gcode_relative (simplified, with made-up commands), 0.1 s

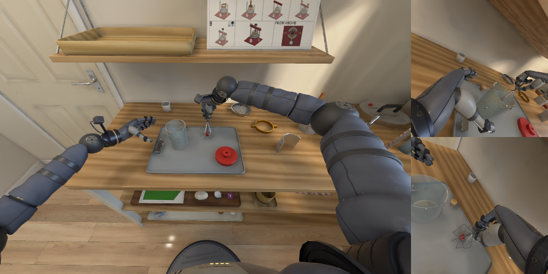R 654 -99 134, 0 0 -100, 94 35 0, 0, tips 15 38 124, 24 52 126, 6 54 125, -10 40 66, -21 39 59. L 615 157 125, 1 -94 -34, -100 -1 0, 96, tips 15 22 117, 21 -115 118, 4 -117 120, -13 -117 115, -29 -113 96. Camera 129 -12 552, 68 -10 -72, -15 -99 0

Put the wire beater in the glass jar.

T1 G91 G1 X-1.3 Y0.3 Z3.5 A0.0 B0.0 C0.0 S0.0
T1 M100 (thumb) 0.0 1.0 -0.2
T1 M100 (index) 0.2 -1.2 -0.9
T1 M100 (middle) 0.0 -1.1 0.1
